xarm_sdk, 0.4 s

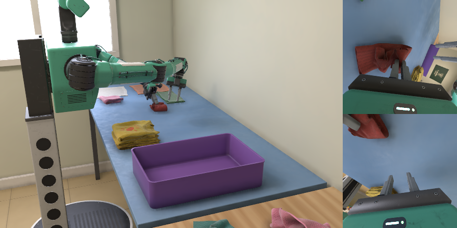R 607 144 112, -30 -29 -91, 94 -28 -21, 38. L 548 296 44, 12 -79 -60, 9 -59 80, 8. Base. Camera -58 -1732 740, 31 89 -34, 94 -33 -2
right.set_servo_cartesian([606.8, 144.2, 111.9, -166.7, 20.7, 78.1])
right.set_gripper_position(296)
left.set_servo_cartesian([547.9, 296.0, 43.6, 126.7, 0.1, 8.5])
left.set_gripper_position(59)
base.move(0.0, 0.0, 0.0)

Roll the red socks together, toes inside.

right.set_servo_cartesian([605.2, 149.8, 110.1, -165.7, 16.9, 62.0])
right.set_gripper_position(358)
left.set_servo_cartesian([548.1, 295.4, 43.8, 126.7, 0.1, 8.6])
left.set_gripper_position(48)
